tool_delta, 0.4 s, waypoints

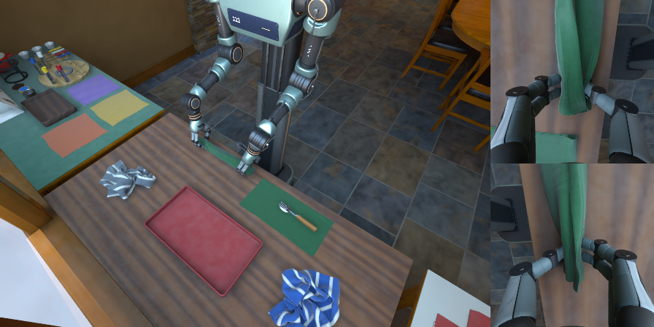R -218 927 871, 14 97 -18, -62 -5 -78, 19, tips 0 -16 142, 12 20 145, -12 20 144. L 0 925 704, -23 97 11, 62 6 78, 32, tips 0 25 145, 12 -24 146, -12 -24 146. Base. Camera 1724, 0 78 62, 100 0 0

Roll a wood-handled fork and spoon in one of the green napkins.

R500500500500500500490t500503502i500496501m500496501 L500500501500500500468t500477492i500517495m500518495 B499500500
